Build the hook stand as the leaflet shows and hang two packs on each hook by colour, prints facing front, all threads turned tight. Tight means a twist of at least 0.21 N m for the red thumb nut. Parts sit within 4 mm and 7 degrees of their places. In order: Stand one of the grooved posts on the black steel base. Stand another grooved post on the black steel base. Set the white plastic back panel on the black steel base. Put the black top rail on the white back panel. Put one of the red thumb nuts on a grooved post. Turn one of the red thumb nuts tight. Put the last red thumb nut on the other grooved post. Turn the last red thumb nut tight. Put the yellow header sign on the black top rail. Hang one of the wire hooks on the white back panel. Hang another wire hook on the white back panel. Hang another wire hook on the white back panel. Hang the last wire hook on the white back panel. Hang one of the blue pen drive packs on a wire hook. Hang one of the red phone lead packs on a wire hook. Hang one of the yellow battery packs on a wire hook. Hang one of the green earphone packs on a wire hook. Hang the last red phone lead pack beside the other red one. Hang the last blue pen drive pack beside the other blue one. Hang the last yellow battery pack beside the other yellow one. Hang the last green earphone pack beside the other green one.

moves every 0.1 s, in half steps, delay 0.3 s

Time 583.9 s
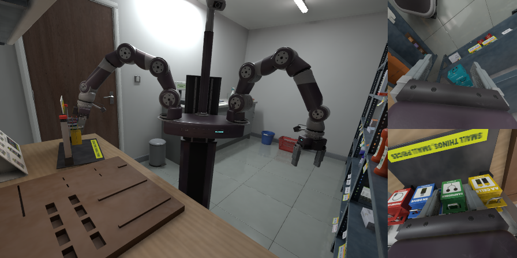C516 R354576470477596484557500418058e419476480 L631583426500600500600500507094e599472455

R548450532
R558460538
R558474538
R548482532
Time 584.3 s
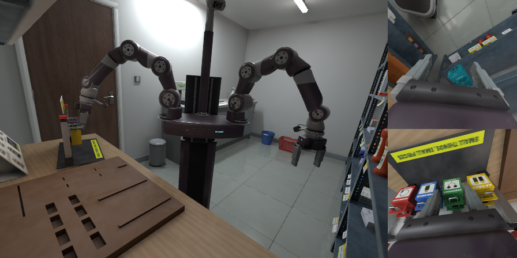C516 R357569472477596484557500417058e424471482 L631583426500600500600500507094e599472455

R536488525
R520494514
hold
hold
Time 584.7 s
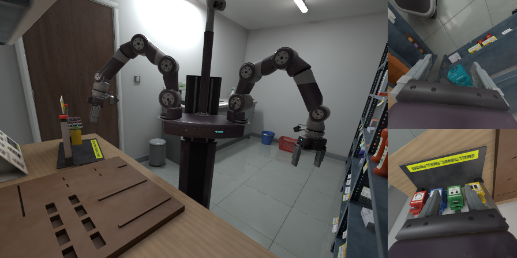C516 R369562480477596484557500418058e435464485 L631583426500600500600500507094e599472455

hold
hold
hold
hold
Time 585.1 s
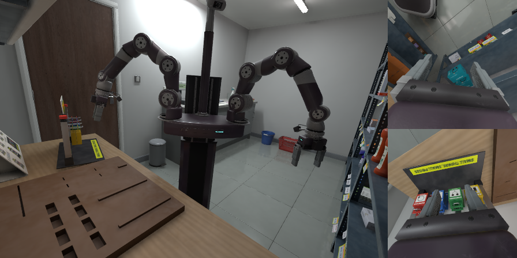C516 R371562482477596484557500418058e437463485 L631583426500600500600500507094e599472455

hold
hold
hold
hold
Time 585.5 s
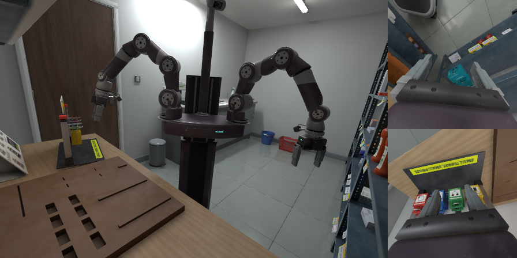C516 R371562482477596484557500418058e437463485 L631583426500600500600500507094e599472455

hold
hold
hold
hold
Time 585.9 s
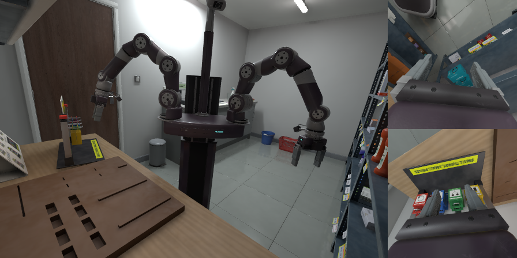C516 R371562482477596484557500418058e437463485 L631583426500600500600500507094e599472455

done
